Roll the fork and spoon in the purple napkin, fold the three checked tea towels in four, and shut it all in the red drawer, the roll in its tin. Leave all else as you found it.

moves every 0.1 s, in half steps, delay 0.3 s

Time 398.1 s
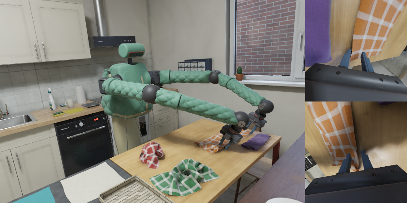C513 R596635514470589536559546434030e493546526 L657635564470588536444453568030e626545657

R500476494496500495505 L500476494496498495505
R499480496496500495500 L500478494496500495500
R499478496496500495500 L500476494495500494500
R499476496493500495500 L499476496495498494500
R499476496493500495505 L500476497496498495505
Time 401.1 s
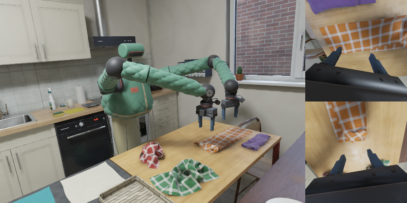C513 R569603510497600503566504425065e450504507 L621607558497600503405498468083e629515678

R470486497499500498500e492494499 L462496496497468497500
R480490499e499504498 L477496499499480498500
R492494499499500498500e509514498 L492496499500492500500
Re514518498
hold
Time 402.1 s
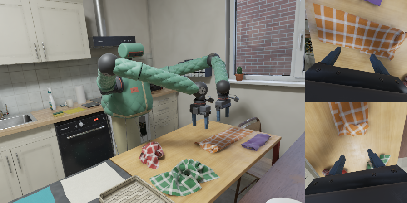C513 R562599509500600500566500425068e442500506 L610607557500600501422500437089e627512677

L497538481e494522457
L496544477500498500496
L496548477500498500500
L496550477499498498496
L496546477499498498500
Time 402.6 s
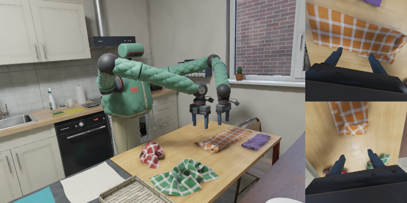C513 R562599509500600500566500425068e442500506 L610613554500600500423500436080e627515672

L497546479e491536450
L498536486e491528460
L496528495
L498522501
L498520501
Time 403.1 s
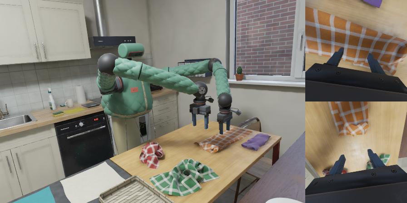C513 R562599509500600500566500425068e442499506 L610628547500600500424500435072e626522663

L497518500
L497516500500498500500
L497512500
L497506500
L496500501
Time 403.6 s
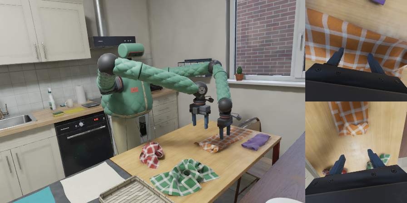C513 R562599509500600500566500425068e442499506 L610635546500600500424500435072e626526661

hold
L498496501
hold
hold
L497500500
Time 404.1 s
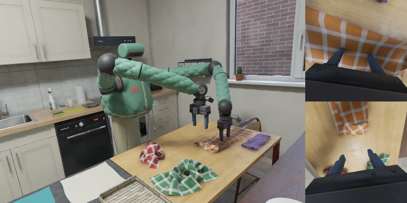C513 R562599509500600500566500425068e442499506 L610638546500600500425500434072e626527660

L497504500
L498504501
L498504501
L497504503
L497504503
hold
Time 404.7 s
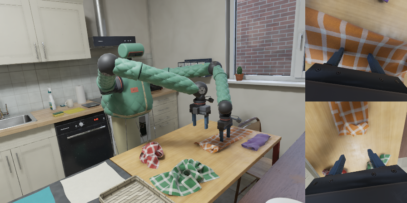C513 R562599509500600500566500425068e442499506 L610639546500600500425500434072e626528660

L498506501500500500494
hold
L497504503
hold
L497504503500500500494
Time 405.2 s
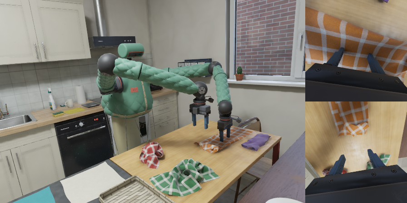C513 R562599509500600500566500425068e442500506 L610639546500600500425500434072e626528660

hold
L497504503500500500494
hold
L497504503500500500495
hold
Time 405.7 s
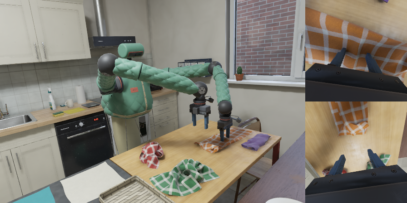C513 R562599509500600500566500425068e442500506 L610639546500600500425500434061e626528660

L497504503500500500497
hold
L497504503500500500497
hold
L497504503501500502497
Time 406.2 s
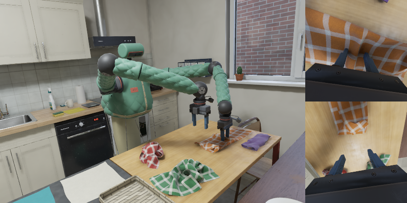C513 R562599509500600500566500425068e442500506 L610639546500600499425500434048e626528660

hold
L497506503502500499496
hold
L497504503500500500494
hold
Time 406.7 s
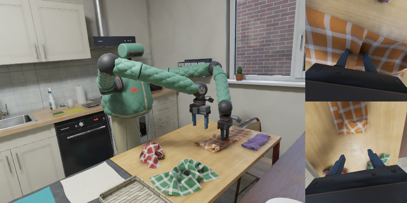C513 R562599509500600500566500425068e442500506 L610639546500600500425500434039e626529660

L497504503500500500495
hold
L497504503500500500494
hold
L497506503500500500493
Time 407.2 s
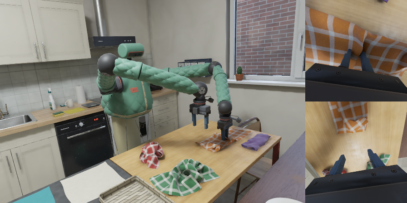C513 R562599509500600500566500425068e442500506 L610639546500600500425500434029e626529660

hold
L497504503502500499494
hold
L498504501501500502493
L497504503501500502493
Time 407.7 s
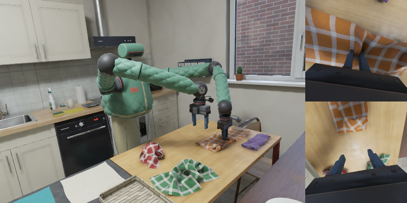C513 R562599509500600500566500425068e442500506 L610639546500600499424500434017e626529660

L497506503500500500494
L497504503500500500494
L497504503500500500494
hold
hold
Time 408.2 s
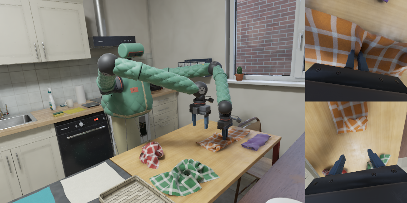C513 R562599509500600500566500425068e442500506 L610639546500600500424500435011e626529660

hold
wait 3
L497496500
hold
L496494501
L495488504
